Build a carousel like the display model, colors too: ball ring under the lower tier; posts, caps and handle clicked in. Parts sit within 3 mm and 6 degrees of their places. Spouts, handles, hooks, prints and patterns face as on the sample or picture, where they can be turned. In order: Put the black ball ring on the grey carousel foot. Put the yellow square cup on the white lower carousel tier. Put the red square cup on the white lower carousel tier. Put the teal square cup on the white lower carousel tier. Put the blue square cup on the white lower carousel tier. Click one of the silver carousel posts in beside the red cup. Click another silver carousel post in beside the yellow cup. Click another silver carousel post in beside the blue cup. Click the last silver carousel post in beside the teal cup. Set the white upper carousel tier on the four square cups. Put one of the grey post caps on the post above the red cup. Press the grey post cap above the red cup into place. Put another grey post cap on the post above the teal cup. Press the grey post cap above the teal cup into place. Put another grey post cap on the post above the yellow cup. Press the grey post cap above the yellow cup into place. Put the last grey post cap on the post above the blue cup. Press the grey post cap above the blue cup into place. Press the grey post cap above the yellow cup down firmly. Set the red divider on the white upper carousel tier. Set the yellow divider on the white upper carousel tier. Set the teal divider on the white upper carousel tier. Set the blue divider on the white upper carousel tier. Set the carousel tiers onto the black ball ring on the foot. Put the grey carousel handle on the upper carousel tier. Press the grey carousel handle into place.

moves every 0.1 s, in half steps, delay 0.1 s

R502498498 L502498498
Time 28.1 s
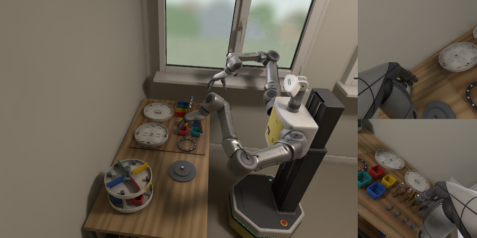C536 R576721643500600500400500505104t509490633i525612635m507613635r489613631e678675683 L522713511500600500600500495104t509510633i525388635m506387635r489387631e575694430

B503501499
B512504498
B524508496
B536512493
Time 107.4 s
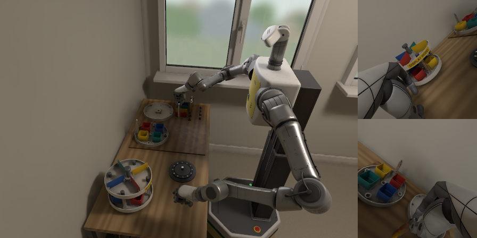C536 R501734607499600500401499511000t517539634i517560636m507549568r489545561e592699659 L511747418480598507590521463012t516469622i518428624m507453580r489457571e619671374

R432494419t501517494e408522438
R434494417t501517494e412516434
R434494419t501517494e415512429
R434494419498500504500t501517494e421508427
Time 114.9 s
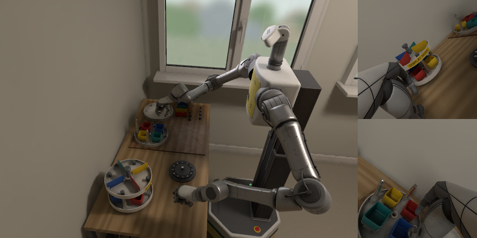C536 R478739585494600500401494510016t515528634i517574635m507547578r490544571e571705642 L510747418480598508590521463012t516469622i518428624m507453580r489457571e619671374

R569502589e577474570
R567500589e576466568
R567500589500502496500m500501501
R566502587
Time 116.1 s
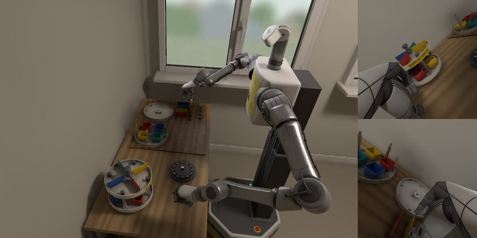C536 R521740640499600499401499511017t515528634i517574635m507547580r490544571e626675676 L510747418480598508590521463012t516469622i518428624m507453580r489457571e619671374

R538518548e533468504
R519522526
R507520509
R502514502
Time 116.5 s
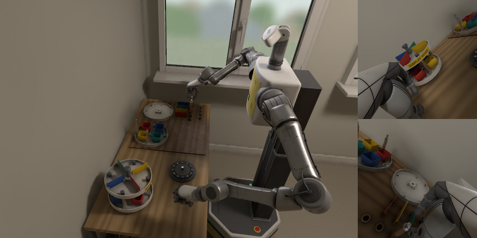C536 R529743651499600499401500510017t515528634i517574635m507547580r490544571e635666678 L511746418480598508590521463012t516469622i518428624m507453580r489457571e619671374

R502504500
hold
hold
hold
hold
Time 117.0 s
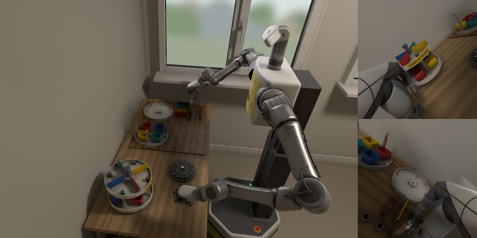C536 R530745651500600499401500511017t515528634i517574635m507547580r490544571e635668678 L510747418480598508590521463012t516469622i518428624m507453580r489457571e619671374

hold
R502500498
hold
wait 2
R500508500502502500500t500501500
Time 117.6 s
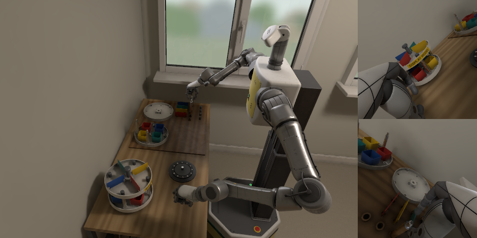C536 R530745651500600499401500511017t515528634i517574635m507547580r490544571e635668677 L510747418480598508590521463012t516469622i518428624m507453580r489457571e619671374

R500518500t501504500i500497500
R502520498
R502516498i500497500
R502510500t501503500i500497500
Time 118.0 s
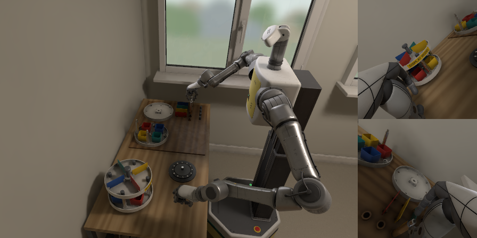C536 R529749651500600500401500511012t515531634i517571635m507547580r490544571e635673676 L510747418480598508590521463012t516469622i518428624m507453580r489457571e619671374

Ri499497500
R502500500i500496500
Rt500502500i500496500
Rt500502500i500496500
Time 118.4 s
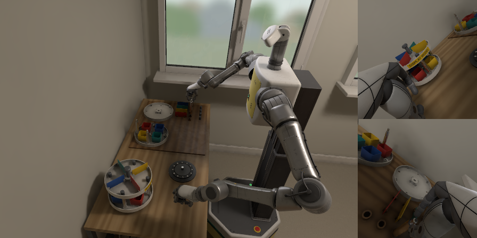C536 R529750651500600500401500511008t516534634i517567635m507547580r490544571e635673676 L510747418480598508590521463012t516469622i518428624m507453580r489457571e619671374

Rt500502500i500496500
Rt500503500i500496500
Ri500496500
Rt500503500i500496500
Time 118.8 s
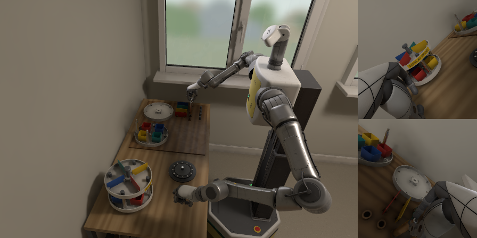C536 R529750651500600500401500511002t516537634i517563635m507547580r490544571e635673676 L510747418480598508590521463012t516469622i518428624m507453580r489457571e619671374

R502494500i500495500
R502470500t500501500i501497499
R500444498t501508498i502491497m500500498r500500498
R487432489t501515495i502486494m500500496r500500497
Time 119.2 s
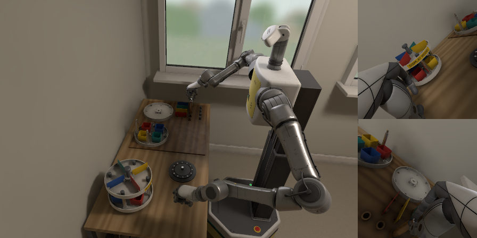C536 R529746651500600500401500511002t516536634i517561636m507547580r490544571e635671677 L510747418480598507590521463012t516469622i518428624m507453580r489457571e619671374

R471438479t501517494i502485494r500500497
R449460462t502517494i503484494m500500497r500500497
R429484448t501514495i502487495m500500497r500500497
R421496443t500508498i501492497m500500497r500500497
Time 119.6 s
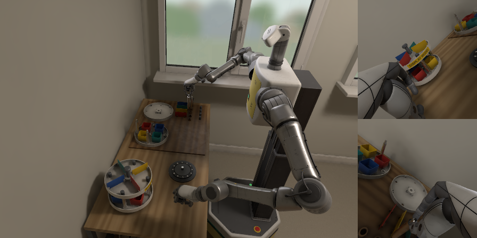C536 R519736644500600500401500512000t517539634i518560635m507548575r490544566e624671678 L511747418480598507590521463012t516469622i518428624m507453580r489457571e619671374

R421498443t500510497i501490496m500500497r500500497
R423498443500498502500t501512497i502488496m500500497r500501497
R423498441t501514495i502487495m500500497r500501497
R423500441t502516495i503485495m500500497
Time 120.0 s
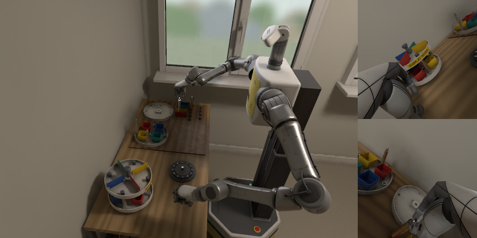C536 R501736631500600500401500511000t517538634i517560635m507548572r490545563e605684672 L510747418480598507590521463012t516469622i518428624m507453580r489457571e619671374

R423502443500500502500t502516494i503484493m500500497r499501498
R423504443t501516495m500500497
R423504443500500504500t501516494m500501498r500501499e416528451
R423502443t501516495r500501499
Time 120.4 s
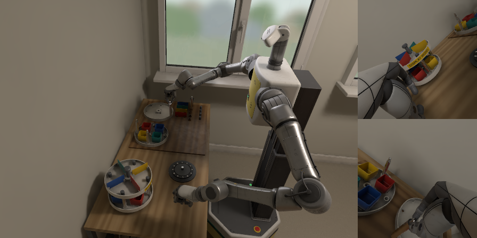C536 R484737619499600500401499511000t517539634i518560635m507548568r489546561e586692662 L510747418481598507590521463012t516469622i518428624m507453580r489457571e619671374

R423502445t502516494i503484494
R423502443t502516494
R425504444t501516494
R438512453500500504500t502515495
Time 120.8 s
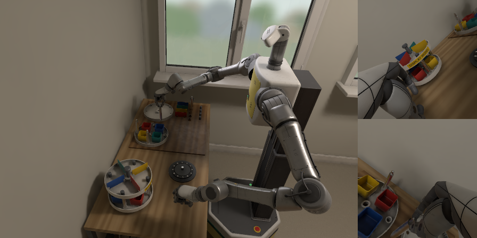C536 R467738606499600500401499510000t517539634i519561636m507549568r489546560e569695649 L510747418481598507590521463012t516469622i518428624m507453580r489457571e619671374

R454520467t501515495
R476522485
R494516497
R504510504t502513496i501486495
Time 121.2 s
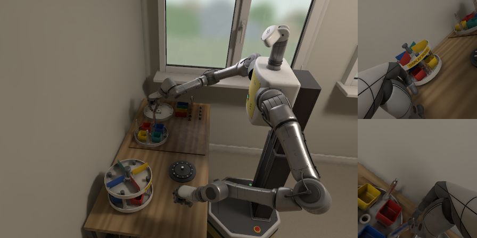C536 R460742601498600501401498510000t517539634i519560635m507549568r489546560e564697643 L510747418480598508590521463012t516469622i518428624m507453580r489457571e619671374

Rt502507498i500491497
Rt501506498i499493497
Rr500500501
Ri501493498
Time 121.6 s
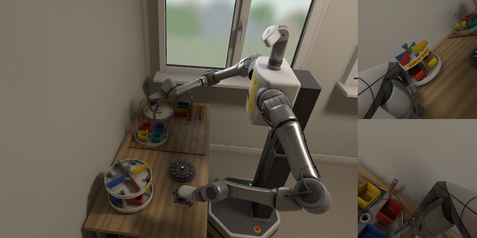C536 R460743602497600501401497510001t516538634i517561635m507549568r489546560e564698643 L510747418480598508590521463012t516469622i518428624m507453580r489457571e619671374

R502502504498500502500t502507498
R502508504498500504500
R502516504498502504500
R502520502
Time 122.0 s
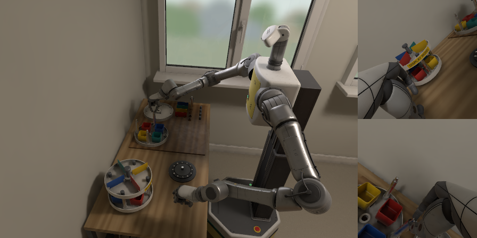C536 R460745602495600500401495511001t517538634i518561636m507549568r489546561e566699643 L510747418480598508590521463012t516469622i518428624m507453580r489457571e619671374

R502518502
R502514502
R502508502
hold
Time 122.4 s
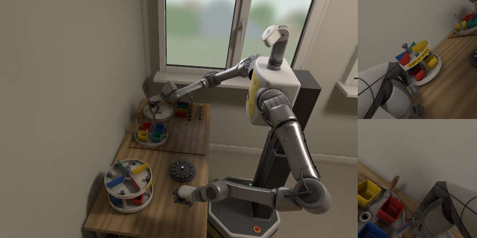C536 R460748602495600500401495511000t517538634i518561636m507549568r489546561e566701642 L510747418480598508590521463012t516469622i518428624m507453580r489457571e619671374

hold
R502508502t502511497i501488496m500499501
R502520502t503515495i503484494m500500501
R504530502t503517494i503482493
R504534504t503520492i504480491m500500499
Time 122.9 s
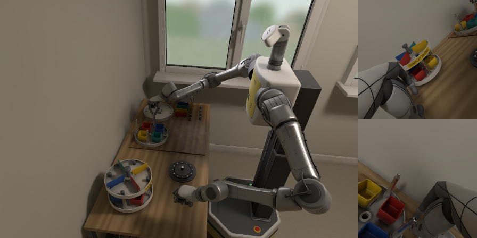C536 R460750602494600500401495511000t517540633i518560635m507548569r489546561e567702641 L511747418480598508590521463012t516469622i518428624m507453580r489457571e619671374

R507542505t504523491i504476489m500500499r500500499e504510496
R506548501t503526489i505473486
R506548501t503529487i505470484
Rt504532485i507468482
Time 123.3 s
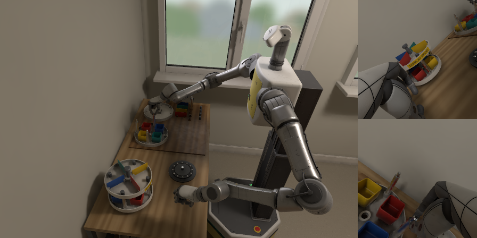C536 R460750602493600500401493511000t517540633i518559635m507548568r489546560e567702641 L511746418480598508590521463012t516469622i518428624m507453580r489457571e618671374

Rt504532485
Rt504532485
R506550501t504532485
R506554501t504532485
R504560502t504532485
Rt504532485
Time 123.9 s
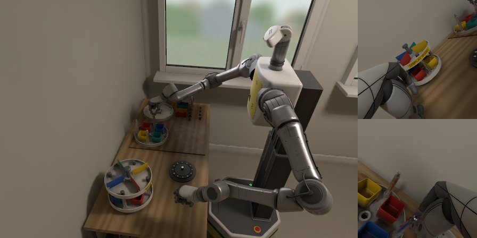C536 R460751602492600500401492511000t517540633i518559635m507549568r489546560e567702641 L511746418480598508590521463012t516469622i518428624m507453580r489457571e618671374

Rt504532485
Rt504532485
Rt504532485
R506556501t503524490i505475488
R504530502t501509497i502491497
R504506502t500499500i500499500
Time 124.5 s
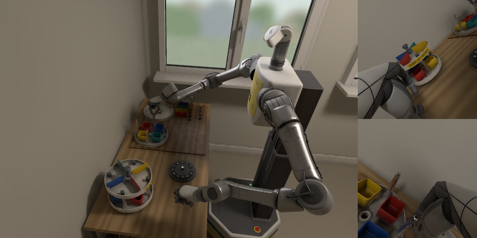C536 R460750602493600500401493511000t517541633i518559635m507549568r489546560e567702641 L511746418480598508590521463012t516469622i518428624m507453580r489457571e619671374

R504500502i500500499
R504500500t500499500i500501500
R506498499i500501500
R506496499t500498500i500503500
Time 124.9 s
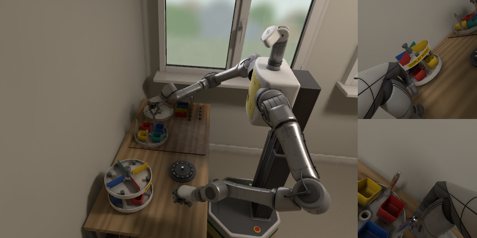C536 R460750602495600500401495511001t517538633i518561635m507549568r489546560e567702642 L510747418481598508590521463012t516469622i518428624m507453580r489457571e619671374

R504486502t499493500i499508500m500499503r500499503
R502470502t498490501i498513500m500497505r500499506
R502446502t499493501m500499508r500499506
R509432507i499505500m500500505r500499506
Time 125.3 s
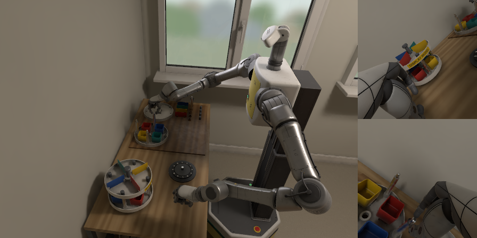C536 R460746602495600500401495511013t515530634i516571635m507546572r489545564e566699643 L510747418481598508590521463012t516469622i518428624m507453580r489457571e619671374

R536452532500502500500m500500503r500499505e521474538
R565484557500506498500i500498500m500500502r500499504e553484554
R579500571500508498500m500500502r500499503
R581502573500508498500m500500502
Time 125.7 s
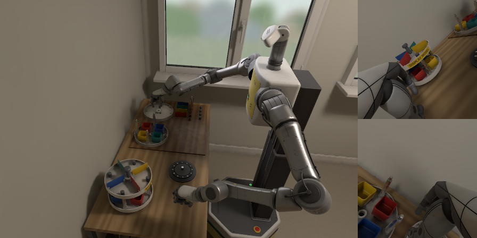C536 R469738610495600500401495514016t515529634i516574635m507546576r489544570e576696654 L510747418480598508590521463012t516469622i518428624m507453580r489457571e619671374

R581504571500508496500m500500502
R581504569500508496500m499500502
R581502569500508498500m499501502
R581502569500508498500
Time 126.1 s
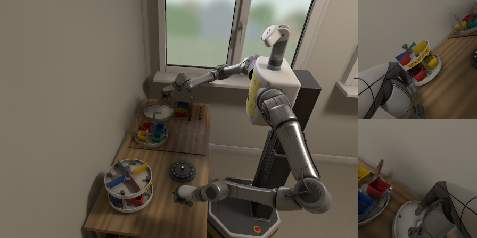C536 R486738625496600500402496520015t515529634i516574635m507546579r489543571e594692664 L510747418480598508590521463012t516469622i518428624m507453580r489457571e619671374

R579502569500508498500e579464541
R579502569500508498500m500500501e579456539
R581502569500510496500
R581502571500510496500
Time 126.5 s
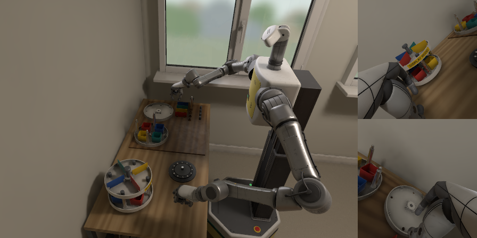C536 R503739640497600500403497526015t515529634i516574635m506547580r489543571e612684673 L510747418480598508590521463012t516469622i518428624m507453580r489457571e619671374

R579500569500508498500
R578500567500508498500
R581502569500508498500
R576504566500508498500
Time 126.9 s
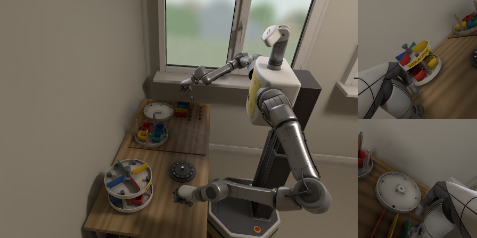C536 R520739654499600500405499532015t515529634i516574635m507546580r489543571e630671677 L511747418480598508590521463012t516469622i518428624m507453580r489457571e619671374

R558514550
R536524530502504498500
R518526514
R504520504
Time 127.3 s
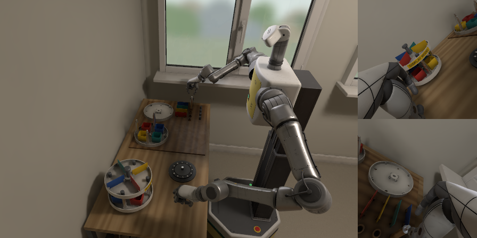C536 R531742664500600500407500536015t515529634i516574635m507546580r489543571e638668677 L511746418480598508590521463012t516469622i518428624m507453580r489457571e618671374

R502510500500500500500
hold
hold
hold
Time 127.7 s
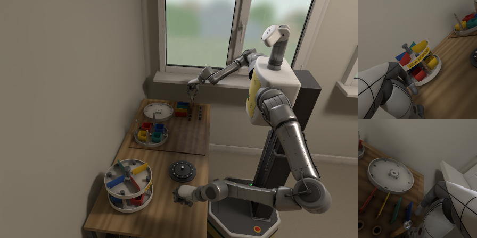C536 R531744664500600500407500536015t515529634i516574635m507546580r489543571e638669677 L510747418480598507590521463012t516469622i518428624m507453580r489457571e619671374

R500512500t500501500i500498500
R500524498t501504500i501495500
R500524498
R500518500t500504500i500495500
